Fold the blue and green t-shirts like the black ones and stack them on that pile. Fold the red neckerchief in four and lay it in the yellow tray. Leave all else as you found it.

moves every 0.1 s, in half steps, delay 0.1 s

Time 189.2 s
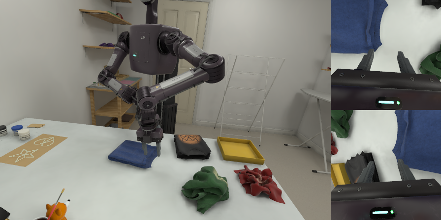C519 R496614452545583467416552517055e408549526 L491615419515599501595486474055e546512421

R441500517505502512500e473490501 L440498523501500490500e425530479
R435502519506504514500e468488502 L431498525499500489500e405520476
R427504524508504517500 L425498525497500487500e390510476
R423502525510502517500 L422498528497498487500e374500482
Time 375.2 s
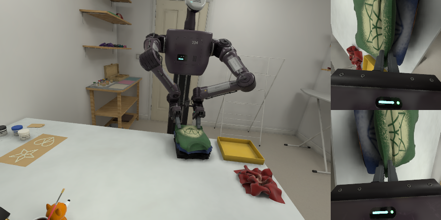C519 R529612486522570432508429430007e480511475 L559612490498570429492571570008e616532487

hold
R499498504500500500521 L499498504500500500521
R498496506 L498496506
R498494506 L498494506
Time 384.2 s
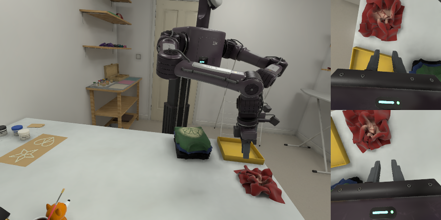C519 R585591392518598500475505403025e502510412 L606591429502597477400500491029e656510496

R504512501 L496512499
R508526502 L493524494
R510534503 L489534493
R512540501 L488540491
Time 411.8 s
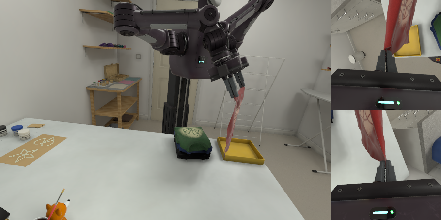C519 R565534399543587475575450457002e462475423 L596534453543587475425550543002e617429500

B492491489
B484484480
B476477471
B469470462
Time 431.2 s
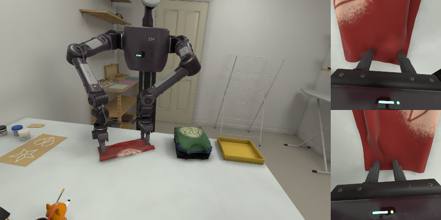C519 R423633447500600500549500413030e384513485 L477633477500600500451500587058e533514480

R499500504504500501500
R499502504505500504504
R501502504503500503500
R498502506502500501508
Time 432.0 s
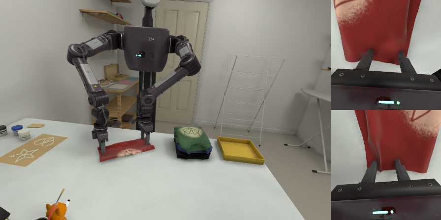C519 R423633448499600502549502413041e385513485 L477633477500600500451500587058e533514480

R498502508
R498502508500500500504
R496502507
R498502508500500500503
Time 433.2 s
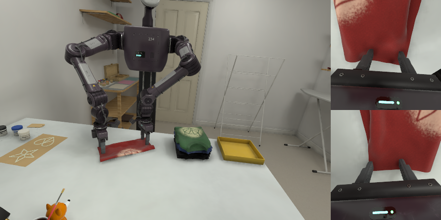C519 R422633450500600500549500413060e381512486 L477633477500600500451500587058e533514480

hold
R499482504e499486496 L501482502e500486494
R499464504500500500490e491474495 L501464502500500500490e505474491
R501460502498506499474 L502464501500506500476
R505470505501514498500 L501474502500514500500
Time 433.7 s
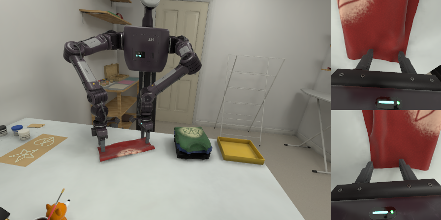C519 R421630450500600500550500413060e380509486 L477630477500600500451500587058e534511479

R511476507501520498500 L502480501502520501500
R516480511499524498500 L505482497501524502500
R524480513499526498500 L506482493499526502500e511488499
R530480519499528498500 L506482491499528502500e514496502
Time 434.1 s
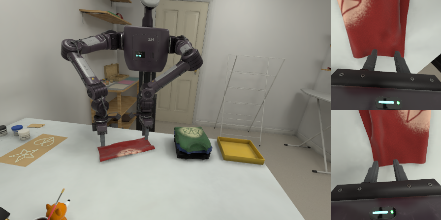C519 R423624451501600499536499407034e376507487 L477625477499600501463499593034e535507478

R539480525499530496500 L509484490501530502500e510494501
R544484529499532496500 L509486488501532502500e509486498
R549486532499534498500 L510488486499534502500e508494500
R553486533499534498500 L512490485499534502500e518496503
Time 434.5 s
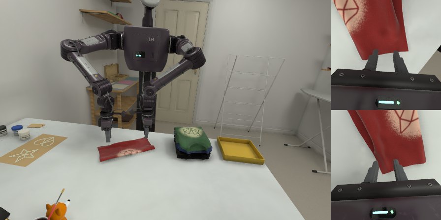C519 R432620457504600498510497401034e376509488 L479621474498600501489498599034e539505478

R557488534499534496500 L513492483499534502500e510494501
R556492536501536496500 L513492483499536502500e502488499
R553496533499536496500 L512492485501536502500e504490499
R550498530499536496500 L510494486501536502500e510502503
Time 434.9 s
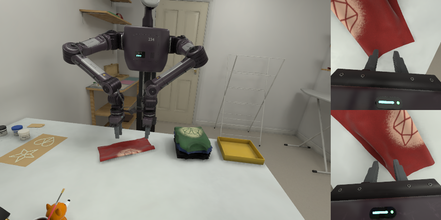C519 R443618463506600496487497401034e378512487 L481620470497600502513498599034e541503479

R544498529499536496500 L509496488499536502500
R545498527499536498500 L509496488499536502500
R543500526499534498500 L509496488499534502500
R543500526499534496500 L509496488501534502500e504500501
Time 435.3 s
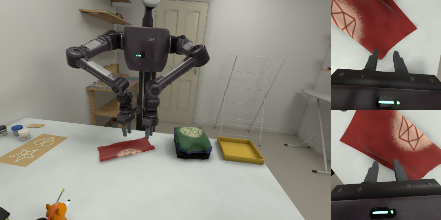C519 R454618469507600493459497409034e383517487 L483619467496600504541498591034e542502479

R541498526499534496500 L509496490501534502500e504504501
R539498525499532498500 L509498490499532502500
R535498524499530498500 L507498489499530502500
R533500522499528496500 L506496491499528502500
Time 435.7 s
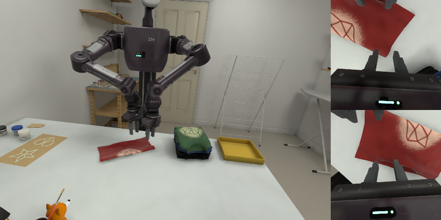C519 R464618475508599491435498424034e389523488 L486618464495600505565499576034e543500479

R532500521499526496500 L506496491499526502500
R530498521499526498500e527512499 L506498491500526500500
R528498518499524498500 L506498493500524500500
R525500515499522498500 L506498493501520502500
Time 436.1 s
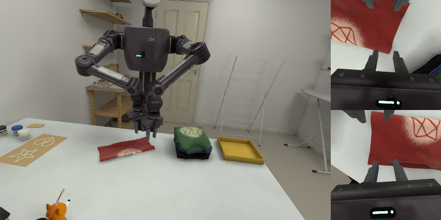C519 R470618479508599489422499437034e393526488 L487618462495600506578500563034e542499478

R521500516499518498500 L504498495501518502500e498504499
R519498514499516498500 L504498495500516500500
R510498509 L502500499500510500500
R503498505500502500500
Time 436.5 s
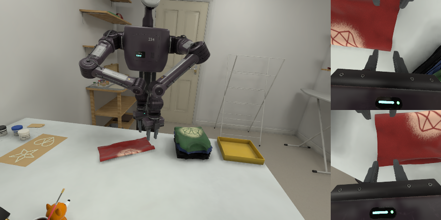C519 R475618482508599486413500450034e398529489 L488618460496600508587500550034e541498478

hold
R499500502
L499498502
L501498502 B500500499
R501498502 L503498503 B500500497
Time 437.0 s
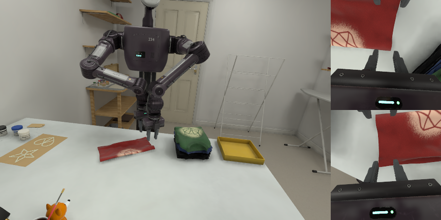C519 R475618482508599487413500450034e398529489 L488618460495600508587500549034e541498478

R503498503500498500500 L505498504498498499500 B500500495
R506498502500496500500 L507498504498496499500 B500501494
R508500502 L509498505500496500500 B500501492
R510500503500496500500 L513498506500496500500 B500501490
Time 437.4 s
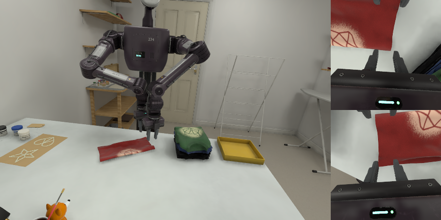C519 R475618482508599487413500450034e398530490 L488618460496600507587500550034e542498477

R512498503500496500500 L515500506500496500500 B500501489
R512498503500496500500 L517500507500496500500 B500501487
R514498504500494500500 L519498507500494500500 B501502486
R515500506500492500500 L519498507500494500500 B501502484
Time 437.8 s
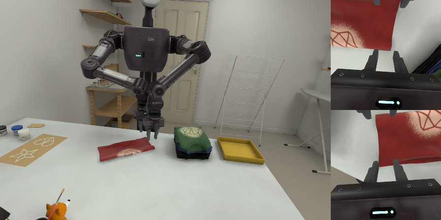C519 R475618482508599487413500451034e398530491 L488618460495600508587500549034e542498476

R517500505500492500500 L521500506500494500500 B500502483
R517498505500494500500 L525500507500492500500 B500502482
R517498505498492499500 L524498511500492500500 B500502481
R519498505498492499500 L526498509500492500500 B500502479
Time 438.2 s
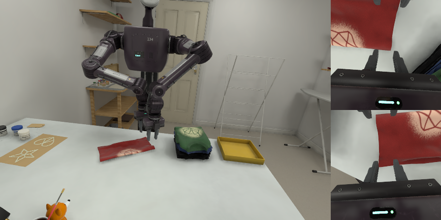C519 R476618482508599487413500450034e398530495 L489618460495600508587500550034e543497472

R519498505500492500500 L526498509500492500500 B501502478
R521498506500492500500 L528498510500490500500 B501502478
R522500504500490500500 L529500508501490498500 B500502478
R521500506500490500500e521494491 L528500510500492500500 B500502477
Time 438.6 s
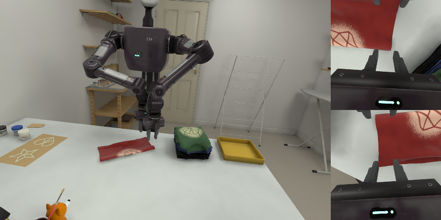C519 R475618482508599486413500451034e398530498 L488618460495600508587501550034e544497469

R521498506500492500500 L530498512500492500500 B501502476
R521498506500492500500 L530498512500490500500 B501503476
R521498506500490500500 L529498508500490500500 B500503477
R521498506500490500500 L528498510500490500500 B500502477
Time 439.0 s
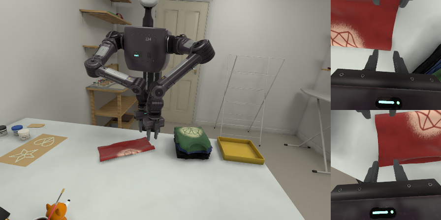C519 R475618482507599487413500451034e399530501 L488618460495600508587500550034e544497465

R523498506500490500500 L528498510500490500500 B500502477
R521498506498490499500 L526498511500492500500 B501502477
R519498505498492499500 L528498510498492499500 B501502477
R519498505500492500500 L528500510501492498500 B500502478
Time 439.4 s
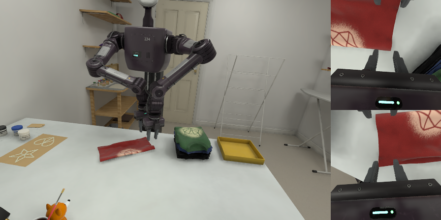C519 R475618482507599486413500450034e400530505 L488618460495600508587501550034e544496462

R519500505500492500500 L526500509501492498500 B500502479
R519498505500492500500 L526498509500492500500 B500502480
R517498505500492500500 L525498509500492500500 B500502481
R517498505500492500500 L521498508500492500500 B501502482
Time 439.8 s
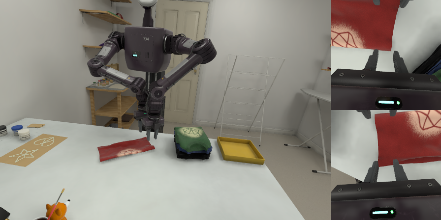C519 R475618482507599487413500451034e400530509 L488618460495600508587500549034e544496459

R515500506501494498500 L519498507500494500500 B501502483
R514500504501494498500 L519498507500494500500 B500502485
R512498503500494500500 L517498507498494499500 B500502486
R513496506 L515498506498494499500e510494503 B500501487
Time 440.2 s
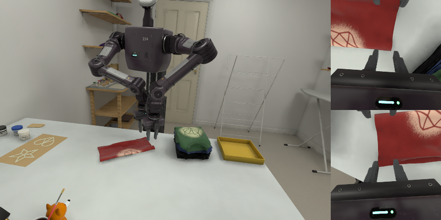C519 R475618482508599487413500450034e401530512 L488618460495600508587500550034e544496456

R509498505498496499500 L513498506500496500500 B500501489
R507500504498496499500 L511498505500498500500 B500501491
R505500504500496500500 L509500505500498500500 B500501493
R505498504 L507500504500498500500 B500500494
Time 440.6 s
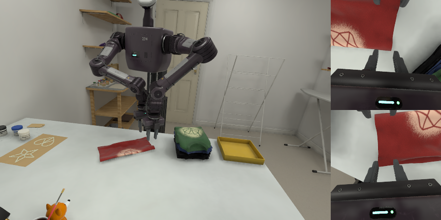C519 R475618482508599486413500451034e401530514 L488618460495600507587500549034e543495455

R503498503 L505498505500498500500 B500500496
R501498502 L501498504
hold
hold
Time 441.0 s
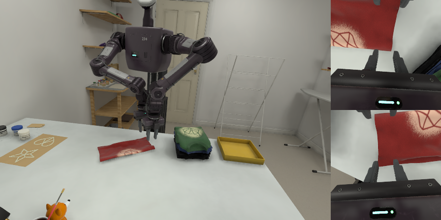C519 R475618482508599487413500451034e401530514 L488618460495600508587500549034e543495454

R499504504 L498504501
R499510504 L497510503e496518501
R497516503 L497514503e499520502
R499518504 L497518503e499522502
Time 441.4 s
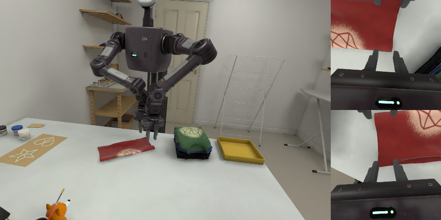C519 R475620482507599487413500451034e402530515 L487620460495600508587500549034e543496454

R499520504 L495520503e494522500
R499522504 L495522503e492522500
R497524503 L496522501e493526502
R499522504 L497524503e495524503
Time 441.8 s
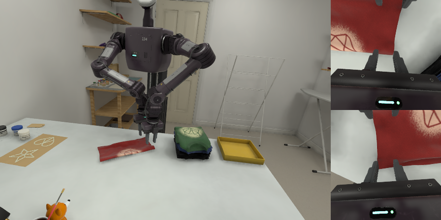C519 R475625483507599487413500451034e402532516 L486625460495600508587500549034e542503455

R499522504 L499524504e493522502
R499522504 L499522502e495522503
R498522501 L498518501e495520503
R499518502 L499518502e495518503
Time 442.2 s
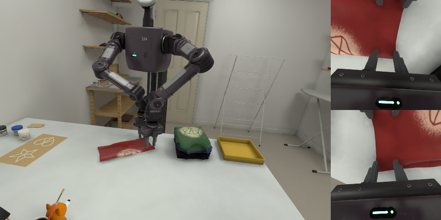C519 R475630483507599487413500451034e403534516 L486630460495600508587500549034e541506455

R499516502 L499516502e495516503
R501512502 L499512502
R499506504
hold
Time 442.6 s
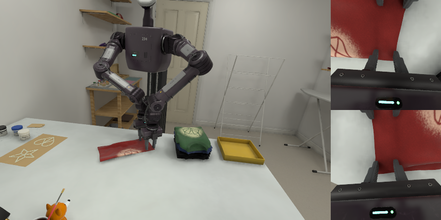C519 R475633483508599487413500451034e405535517 L486633460495600508587500549034e541509456

hold
L499502502
R498502501500500500495 L499502502500500500495
hold
R496502501500500500490 L498502501500500500490
R494502500 L496502499
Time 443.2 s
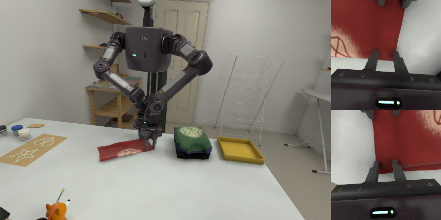C519 R475633483508599487413500451024e404535517 L486633460496600508587500549026e540509456

R492502498500500500497 L494502498500498500495
R492502498 L494502498
R492502498498500499496 L496502499500500500496
L496502499
